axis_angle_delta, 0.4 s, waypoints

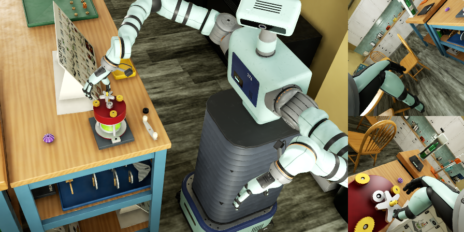R 616 -177 171, 0 0 -100, 100 4 0, 53, tips 13 5 104, 20 70 105, 5 71 105. L 355 448 249, 0 0 -100, -100 0 0, 81, tips 13 10 103, 18 -89 104, 3 -90 105. Base. Camera 854 865 1188, -33 -60 -73, -91 40 8

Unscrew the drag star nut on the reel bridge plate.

right position: 2.1 1.2 0.0; rotation: 0.12 -0.94 -0.31 0.1; gripper: 4.8; thumb: -0.1 0.5 0.1; index: 0.0 0.0 0.0; middle: 0.0 0.0 0.0
left position: 0.1 0.0 0.0
base: 0.0 0.0 0.0
